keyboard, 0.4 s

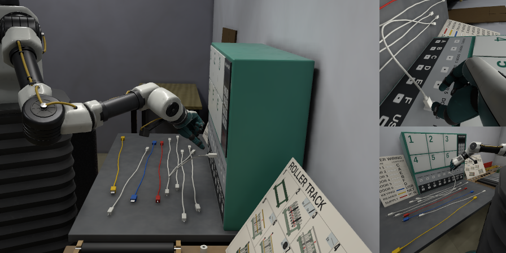R 42 390 1128, 66 74 8, -12 -1 99, 12, tips 15 28 124, 15 66 125, 6 44 71, -10 40 64, -21 39 59. Base. Camera 1386, 1 28 96, 100 -2 0

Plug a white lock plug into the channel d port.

> a28 r17 w5 e11 j7 middle 0 0 2 ring 0 0 2
